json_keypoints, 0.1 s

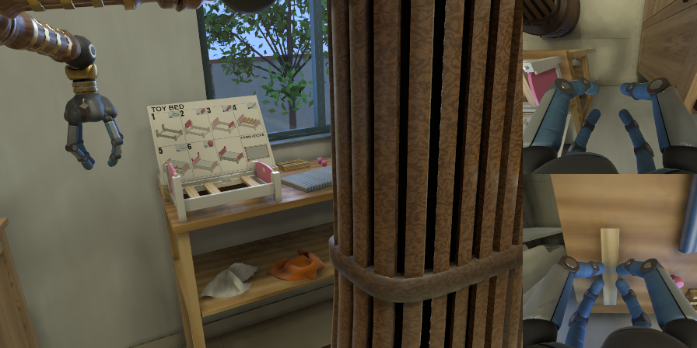R 676 -417 796, 0 0 -100, 71 71 0, 32, tips 0 -26 176, 25 4 176, 4 26 176, -24 -5 176. L 490 563 964, 0 0 -100, -69 73 0, 61, tips 0 40 178, 40 0 179, 0 -41 179, -40 0 178. Base. Camera -561 496 1144, 90 -34 -26, -38 -92 -8
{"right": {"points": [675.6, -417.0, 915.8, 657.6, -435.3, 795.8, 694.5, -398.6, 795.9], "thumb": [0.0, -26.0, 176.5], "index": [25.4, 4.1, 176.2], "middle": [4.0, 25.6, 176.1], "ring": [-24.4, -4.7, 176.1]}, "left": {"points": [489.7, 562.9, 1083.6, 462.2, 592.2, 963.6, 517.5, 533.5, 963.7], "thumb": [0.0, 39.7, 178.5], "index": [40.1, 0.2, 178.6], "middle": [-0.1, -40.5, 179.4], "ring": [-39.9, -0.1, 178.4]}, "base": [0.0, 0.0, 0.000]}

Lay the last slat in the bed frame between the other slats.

{"right": {"points": [675.8, -417.3, 919.2, 662.9, -430.5, 799.1, 689.3, -404.1, 799.2], "thumb": [0.0, -20.6, 174.0], "index": [16.1, -0.4, 171.6], "middle": [0.3, 17.6, 172.2], "ring": [-14.6, -0.1, 171.4]}, "left": {"points": [489.9, 562.8, 1083.4, 462.6, 592.2, 963.4, 517.7, 533.7, 963.4], "index": [40.9, 1.0, 179.2], "middle": [0.4, -40.3, 178.5], "ring": [-40.0, 0.0, 178.3]}}
